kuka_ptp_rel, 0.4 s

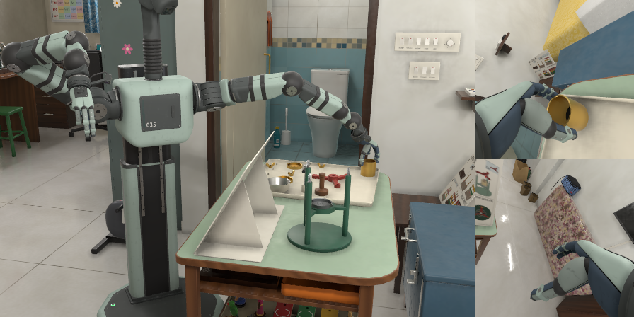R joints 165 55 51 119 76 -13 -28, 442 -287 342, 1 1 -100, 100 -9 1, 74, tips 13 -4 105, 20 83 105, 5 83 105, -8 34 55. L joints 116 54 -49 57 -3 -21 45, 256 812 61, 1 -1 -100, 18 -98 1, 67, tips 12 1 104, 20 -79 105, 5 -80 105, -8 -34 55. Torso joints 688. Base. Camera 1883 -469 678, -88 38 -29, 40 92 0

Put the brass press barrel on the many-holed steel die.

L: PTP_REL {A1 0.04, A2 -0.03, A3 -0.04, A4 0.06, A5 0.00, A6 0.03, A7 0.00}
L: GRIP(51.1)
L: SET_thumb({thumb_x 0.2, thumb_y -5.8, thumb_z 0.0})
L: SET_index({index_x 0.0, index_y 6.3, index_z 0.0})
L: SET_middle({middle_x 0.0, middle_y 6.3, middle_z 0.0})
